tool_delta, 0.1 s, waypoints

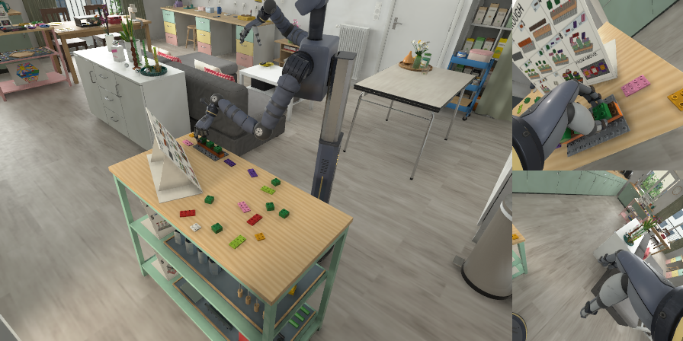R -21 429 1921, 0 100 0, -92 0 38, 96, tips 15 -12 123, 21 106 124, 4 106 125, -13 107 122, -28 104 102. L -272 837 1496, -1 100 0, 67 1 74, 29, tips 14 -22 124, 25 -66 126, 7 -67 125, -10 -43 56, -22 -42 51. Base. Camera 893, 1 57 82, 100 -3 0

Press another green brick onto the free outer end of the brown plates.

R500500500 L495495480500500501505t500502500i500496500m500497500r500500500l501500500 B500500500
